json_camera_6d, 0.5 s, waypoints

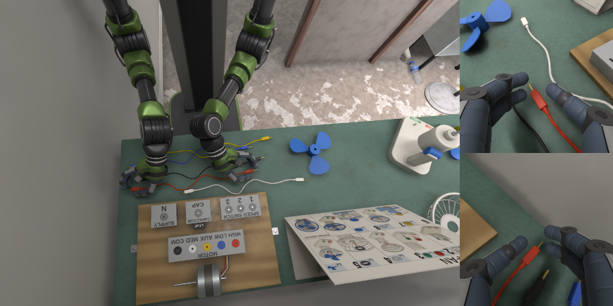R -322 117 712, -72 59 38, -68 -71 -19, 20, tips 0 -19 146, 12 18 147, -12 18 147. L 72 60 766, 75 33 57, -37 93 -4, 21, tips 0 20 146, 12 -18 146, -12 -18 147. Base. Camera 776, 6 -34 -94
{"right": {"position": [-0.322, 0.117, 0.712], "rotation": [-0.155, 0.395, -0.906, -0.681, -0.707, -0.192], "gripper": 0.020, "thumb": [0.000, -0.019, 0.146], "index": [0.012, 0.018, 0.147], "middle": [-0.012, 0.018, 0.147]}, "left": {"position": [0.072, 0.060, 0.766], "rotation": [0.542, 0.184, -0.820, -0.374, 0.927, -0.039], "gripper": 0.021, "thumb": [0.000, 0.020, 0.146], "index": [0.012, -0.018, 0.146], "middle": [-0.012, -0.018, 0.147]}, "base": [0.000, 0.000, 0.000]}

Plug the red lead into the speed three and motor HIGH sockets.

{"right": {"position": [-0.322, 0.117, 0.712], "rotation": [-0.155, 0.395, -0.905, -0.681, -0.707, -0.192], "gripper": 0.020, "thumb": [0.000, -0.019, 0.146], "index": [0.012, 0.018, 0.147], "middle": [-0.012, 0.018, 0.147]}, "left": {"position": [0.073, 0.059, 0.761], "rotation": [0.535, 0.252, -0.807, -0.376, 0.926, 0.039], "gripper": 0.020, "thumb": [0.000, 0.019, 0.146], "index": [0.012, -0.017, 0.147], "middle": [-0.012, -0.018, 0.147]}, "base": [0.000, 0.000, 0.000]}
